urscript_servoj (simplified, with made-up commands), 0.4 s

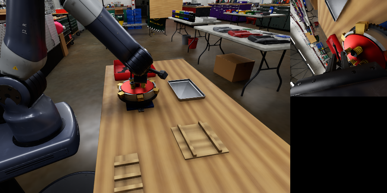R joints 22 31 108 75 63 -39, 487 33 963, 43 75 -50, -32 -39 -86, 16. Torso joints 467. Base. Camera 199 -563 1228, 38 77 -51, 89 -46 -4
servoj([0.3867, 0.5412, 1.8934, 1.3012, 1.1010, -0.6768])
rq_move(217)
set_torso([0.467])
set_base([0.000, 0.000, 0.0000])

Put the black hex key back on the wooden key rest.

servoj([0.3866, 0.5402, 1.8932, 1.3001, 1.1010, -0.6754])
rq_move(250)
set_base([0.000, 0.000, 0.0002])
